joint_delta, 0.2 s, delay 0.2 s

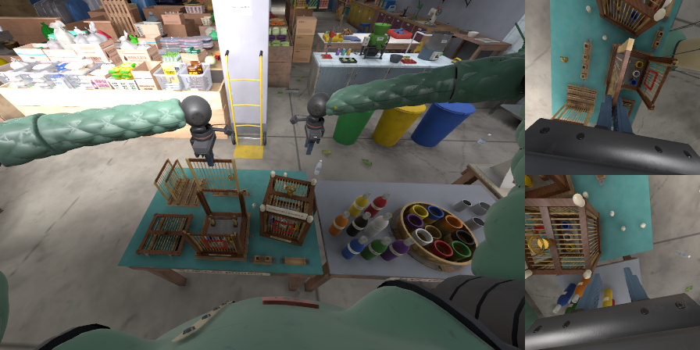R joints 107 51 -125 110 -87 66 -26, 731 -292 1151, 0 0 -100, 99 -15 0, 40. L joints 84 46 -90 122 84 -89 -23, 642 128 1203, 0 1 -100, -99 15 0, 5. Torso joints 924. Base. Head -7 49. Camera 144 -11 1680, 65 -8 -76, -12 -99 0

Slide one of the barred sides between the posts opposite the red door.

L493501497500491505500495 B500500500 E501500
